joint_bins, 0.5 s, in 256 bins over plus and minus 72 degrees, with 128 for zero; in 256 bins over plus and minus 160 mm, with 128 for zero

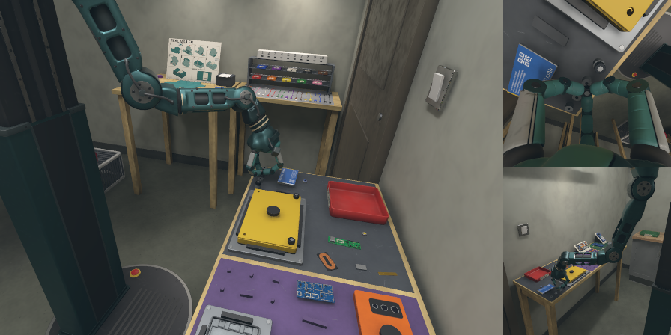R joints -34 12 77 -24 -56 -141, 455 210 869, 0 -1 -100, -100 -6 0, 11, tips 0 -14 135, 12 7 136, -11 6 136. Torso joints 829. Base. Camera 585 -542 1305, -18 86 -48, 97 24 6

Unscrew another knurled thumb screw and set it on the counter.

128 129 122 127 134 131 0 128 128 128 128 128 127 128 127 127 128 128 128 128
